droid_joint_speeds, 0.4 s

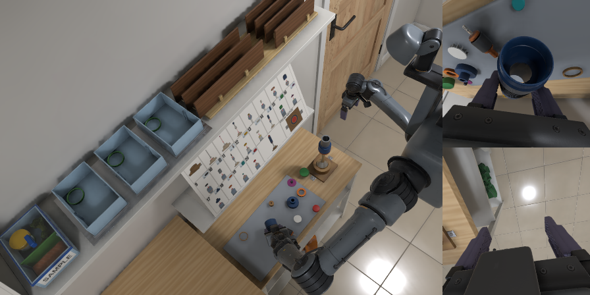R joints 6 -6 15 98 -33 -104 18, 451 -268 123, 0 0 -100, 0 -100 0, 94. L joints 44 83 -105 100 1 0 65, 364 439 84, 49 -30 -82, 52 85 0, 54. Torso joints 575. Base. Camera -17 803 1694, 45 -28 -85, -72 -67 -16

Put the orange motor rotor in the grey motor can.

[0.00, 0.00, 0.00, 0.00, 0.00, 0.00, 0.00, 0.00, 0.20, 0.04, 0.11, 0.14, -0.62, -0.32, -0.47, 0.53, 0.000, 0.000, 0.000, 0.000]
